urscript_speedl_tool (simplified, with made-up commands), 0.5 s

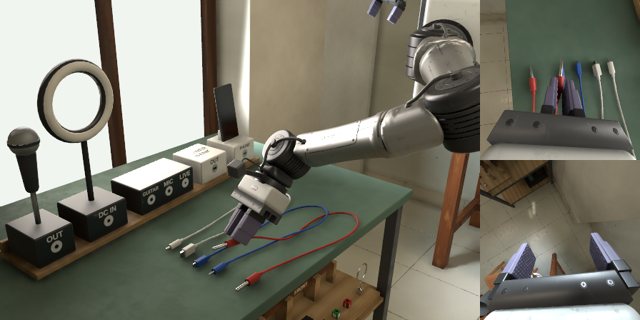R 504 170 1765, -43 90 -9, -46 -13 88, 94. L -3 460 765, -54 74 -40, -54 6 84, 12. Base. Camera 529, 0 38 93, 100 0 0

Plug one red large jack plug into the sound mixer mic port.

right: speedl(in_tool([0.000, 0.000, 0.000, 0.00, 0.00, 0.00]), a=5)
right: rq_move(0)
left: speedl(in_tool([-0.002, 0.114, -0.025, -0.33, 0.12, 0.60]), a=5)
left: rq_move(254)
set_base([0.000, 0.000, 0.000])
